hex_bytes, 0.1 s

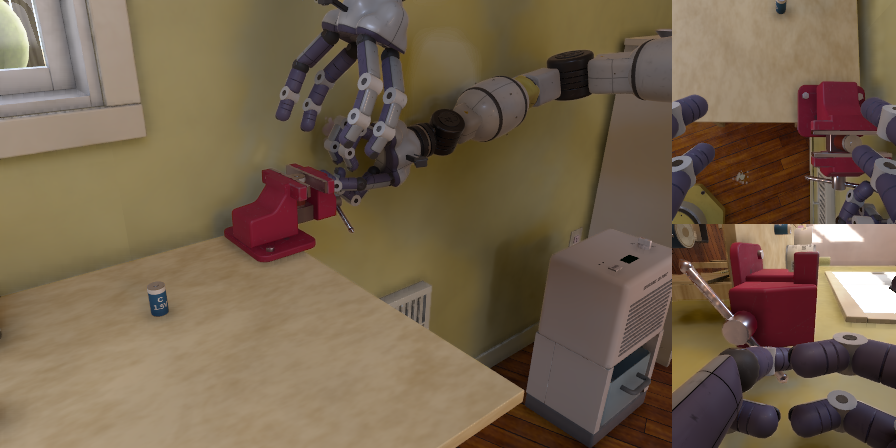R -24 359 1107, -84 16 -52, -13 -99 -9, 0, tips -1 4 233, 29 18 173, -29 18 173, -29 -18 173. L -16 205 909, -39 89 -24, -59 -4 81, 163, tips 29 95 235, 29 -94 234, -29 -94 234, -29 94 234. Camera 453, 0 39 92, 100 1 0

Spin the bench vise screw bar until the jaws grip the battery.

7FF8007FF800800800FFF8008008008008008008008008008008008007FF802800800800800302800800800800800800800800800800800800
